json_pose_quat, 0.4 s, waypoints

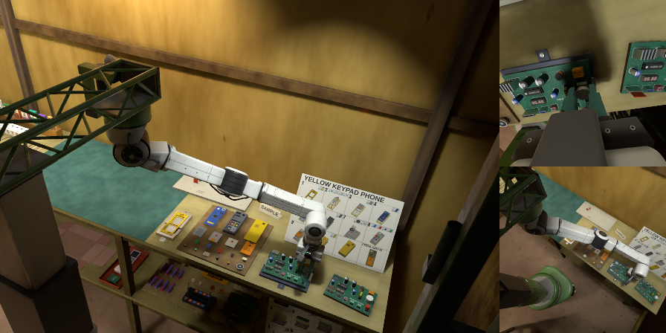R 558 -589 908, 0 0 -100, 5 -100 0, 25. Base. Camera -507 -770 2084, 76 32 -57, 43 -90 7
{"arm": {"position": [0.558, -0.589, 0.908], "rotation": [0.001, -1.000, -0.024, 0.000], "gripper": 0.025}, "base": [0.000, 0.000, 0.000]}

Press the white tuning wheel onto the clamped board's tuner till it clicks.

{"arm": {"position": [0.559, -0.589, 0.905], "gripper": 0.000}}
